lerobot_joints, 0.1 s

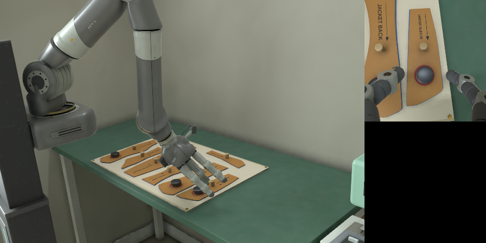R joints 47 43 2 141 -25 -39 92, 420 -223 67, 51 -3 -86, -5 -100 1, 71, tips 0 -48 176, 30 124 157, 0 46 179, -30 124 157. Torso joints 866. Base. Camera -289 -1217 660, 53 79 -31, 81 -58 -8
{"j1.pos": 46.7, "j2.pos": 43.5, "j3.pos": 2.2, "j4.pos": 140.8, "j5.pos": -25.3, "j6.pos": -38.7, "j7.pos": 91.6, "grip.pos": 47, "thumb_x.pos": 0.0, "thumb_y.pos": -47.7, "thumb_z.pos": 176.2, "index_x.pos": 30.3, "index_y.pos": 124.4, "index_z.pos": 157.0, "middle_x.pos": 0.0, "middle_y.pos": 46.5, "middle_z.pos": 178.8, "ring_x.pos": -30.3, "ring_y.pos": 124.3, "ring_z.pos": 157.0, "t1.pos": 865.7, "forward.pos": 0.0, "left.pos": 0.0, "turn_left.pos": 0.0}

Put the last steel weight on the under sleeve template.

{"j1.pos": 49.2, "j2.pos": 34.7, "j3.pos": 4.8, "j4.pos": 143.4, "j5.pos": -32.3, "j6.pos": -32.1, "j7.pos": 95.6, "grip.pos": 49, "thumb_x.pos": 0.0, "thumb_y.pos": -49.9, "thumb_z.pos": 176.1, "index_x.pos": 30.3, "index_y.pos": 124.7, "index_z.pos": 156.7, "middle_x.pos": 0.0, "middle_y.pos": 48.5, "middle_z.pos": 177.8, "ring_x.pos": -30.3, "ring_y.pos": 124.8, "ring_z.pos": 156.6, "t1.pos": 865.9, "forward.pos": 0.0, "left.pos": 0.0, "turn_left.pos": 0.0}
